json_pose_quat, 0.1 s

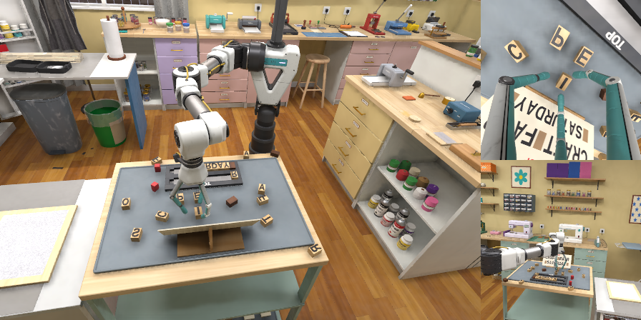R 770 -226 39, 0 0 -100, -36 93 0, 56, tips 0 -33 200, 30 17 199, -31 18 200. Base. Camera 1327 -64 721, -78 -4 -63, -10 99 6
{"arm": {"position": [0.770, -0.226, 0.039], "rotation": [0.001, 0.182, -0.983, -0.002], "gripper": 0.056, "thumb": [0.000, -0.033, 0.200], "index": [0.030, 0.017, 0.199], "middle": [-0.031, 0.018, 0.200]}, "base": [0.000, 0.000, 0.000]}

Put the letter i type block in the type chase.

{"arm": {"position": [0.771, -0.227, 0.026], "gripper": 0.049, "thumb": [0.000, -0.028, 0.200], "index": [0.026, 0.015, 0.199], "middle": [-0.027, 0.015, 0.200]}}
